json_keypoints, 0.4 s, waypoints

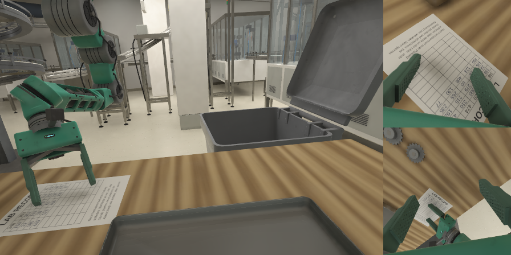R 472 68 1139, -1 3 -100, -54 -84 -2, 104. L 381 299 923, 63 39 -68, 52 -85 0, 85. Camera 744 531 1157, -94 6 -33, 9 99 -6
{"right": {"points": [472.8, 64.1, 1258.5, 505.4, 120.0, 1140.0, 438.7, 15.5, 1137.2]}, "left": {"points": [305.6, 253.2, 1004.1, 408.3, 254.7, 922.7, 353.4, 344.2, 922.9]}}

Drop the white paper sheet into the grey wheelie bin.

{"right": {"points": [472.6, 64.1, 1258.4, 505.1, 120.1, 1139.8, 438.4, 15.6, 1137.1]}, "left": {"points": [308.2, 255.0, 993.1, 411.0, 256.6, 912.0, 356.1, 346.1, 912.1]}}
